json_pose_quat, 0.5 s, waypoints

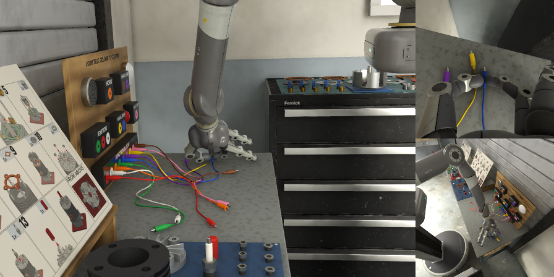R 577 -193 10, 9 -66 -75, -96 -27 12, 3, tips 0 -15 158, 30 122 159, 0 12 161, -30 125 157. Base. Camera 275 1131 411, 22 -94 -24, -97 -22 -3
{"arm": {"position": [0.577, -0.193, 0.010], "rotation": [0.255, 0.757, -0.549, 0.246], "gripper": 0.003, "thumb": [0.000, -0.015, 0.158], "index": [0.030, 0.122, 0.159], "middle": [0.000, 0.012, 0.161], "ring": [-0.030, 0.125, 0.157]}, "base": [0.000, 0.000, 0.000]}

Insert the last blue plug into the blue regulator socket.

{"arm": {"position": [0.576, -0.192, 0.016], "rotation": [0.255, 0.757, -0.549, 0.245], "gripper": 0.000, "thumb": [0.000, 0.008, 0.141], "index": [0.030, 0.108, 0.170], "middle": [0.000, -0.025, 0.130], "ring": [-0.030, 0.112, 0.167]}}
